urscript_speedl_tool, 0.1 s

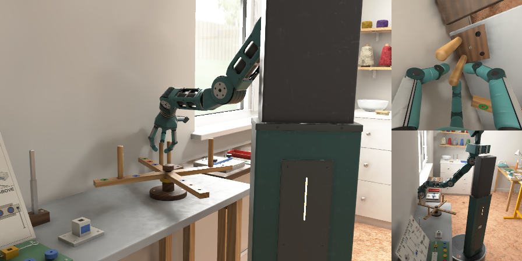R -135 314 1528, -19 96 20, 4 21 -98, 31, tips 0 -24 152, 20 12 152, -20 12 152. Base. Camera 412, 0 16 99, 100 -1 0

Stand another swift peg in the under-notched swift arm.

speedl(in_tool([0.000, 0.000, 0.000, 0.00, 0.00, 0.00]), a=5)
rq_move(207)
set_thumb([0.000, 0.032, -0.001])
set_index([-0.019, -0.010, 0.004])
set_middle([0.016, -0.009, 0.005])
set_base([0.000, 0.000, 0.00])
